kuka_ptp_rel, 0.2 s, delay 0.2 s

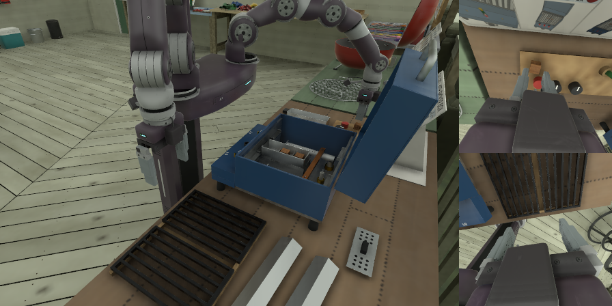R joints 57 2 30 127 1 21 -58, 198 -395 217, 0 1 -100, 0 -100 -1, 94. L joints 30 60 24 52 1 44 -36, 505 443 72, 0 -1 -100, -11 -99 1, 29. Torso joints 725. Base. Camera 582 -745 594, -44 70 -56, 85 53 0

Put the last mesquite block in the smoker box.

L: PTP_REL {A1 0.08, A2 1.20, A3 -0.06, A4 -0.69, A5 -0.01, A6 -0.42, A7 -0.07}
L: GRIP(41.2)
